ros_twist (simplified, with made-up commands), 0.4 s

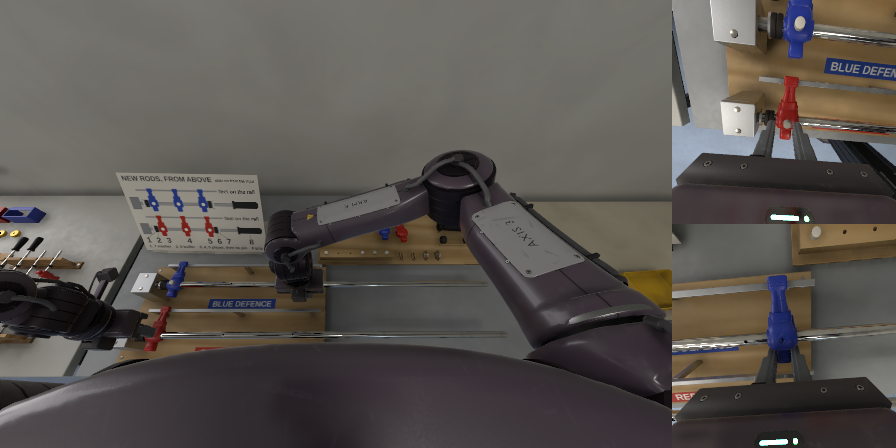R 320 88 80, 1 0 -100, 1 -100 0, 19. L 216 459 119, 0 0 -100, 2 -100 0, 24. Base. Head 0 56. Camera 125 4 712, 56 0 -83, 0 -100 0

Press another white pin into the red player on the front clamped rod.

right_twist: {linear: {x: 0.000, y: 0.000, z: 0.000}, angular: {x: 0.00, y: 0.00, z: 0.00}}
right_gripper: {position: 0.011}
left_twist: {linear: {x: 0.000, y: 0.020, z: 0.019}, angular: {x: 0.00, y: 0.00, z: 1.01}}
left_gripper: {position: 0.040}
cmd_vel: {linear: {x: 0.000, y: 0.000}, angular: {z: 0.000}}
head: {pan: 0.00, tilt: 0.00}
